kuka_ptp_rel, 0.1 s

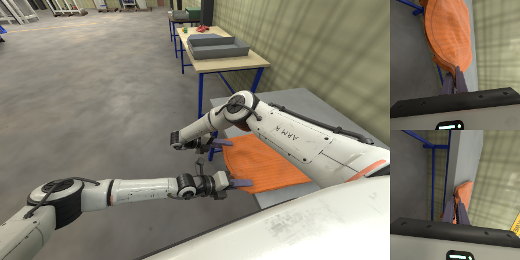R joints 78 -1 -138 59 -96 109 73, 444 -291 815, -13 -93 -35, -5 -35 94, 6. L joints 55 4 -108 89 -105 4 67, 253 -274 815, -13 -92 -36, -6 -36 93, 7. Torso joints 372. Base. Head -17 49. Camera 145 -23 1338, 63 -20 -75, -30 -96 0

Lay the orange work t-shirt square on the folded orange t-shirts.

R: PTP_REL {A1 0.37, A2 0.36, A3 0.20, A4 0.72, A5 0.08, A6 -0.22, A7 0.30}
R: GRIP(4.3)
L: PTP_REL {A1 0.73, A2 -0.17, A3 -0.67, A4 0.21, A5 -6.28, A6 -0.30, A7 6.97}
L: GRIP(5.0)
